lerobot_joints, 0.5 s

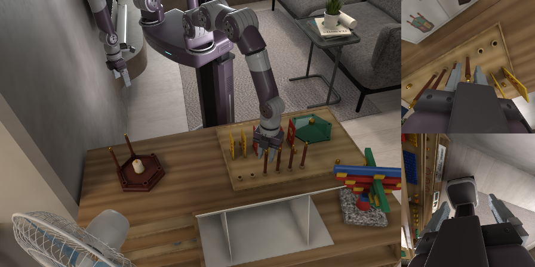R joints -13 28 27 124 1 1 12, 329 -117 170, 0 -1 -100, 0 -100 1, 94. L joints 80 61 9 78 9 30 -67, 173 669 119, 8 2 -100, 35 -94 1, 32. Torso joints 777. Base. Camera 769 1152 996, -40 -60 -70, -77 63 -10
{"right_j1.pos": -13.4, "right_j2.pos": 28.1, "right_j3.pos": 26.6, "right_j4.pos": 124.0, "right_j5.pos": 1.1, "right_j6.pos": 0.7, "right_j7.pos": 12.3, "right_grip.pos": 100, "left_j1.pos": 79.5, "left_j2.pos": 60.9, "left_j3.pos": 8.7, "left_j4.pos": 78.3, "left_j5.pos": 9.2, "left_j6.pos": 29.8, "left_j7.pos": -67.1, "left_grip.pos": 34, "t1.pos": 776.6, "forward.pos": 0.0, "left.pos": 0.0, "turn_left.pos": 0.0}

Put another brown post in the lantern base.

{"right_j1.pos": -13.5, "right_j2.pos": 28.0, "right_j3.pos": 26.6, "right_j4.pos": 123.9, "right_j5.pos": 0.9, "right_j6.pos": 0.8, "right_j7.pos": 12.6, "right_grip.pos": 100, "left_j1.pos": 79.4, "left_j2.pos": 60.9, "left_j3.pos": 8.8, "left_j4.pos": 78.4, "left_j5.pos": 9.0, "left_j6.pos": 29.4, "left_j7.pos": -66.8, "left_grip.pos": 0, "t1.pos": 776.6, "forward.pos": 0.0, "left.pos": 0.0, "turn_left.pos": 0.0}
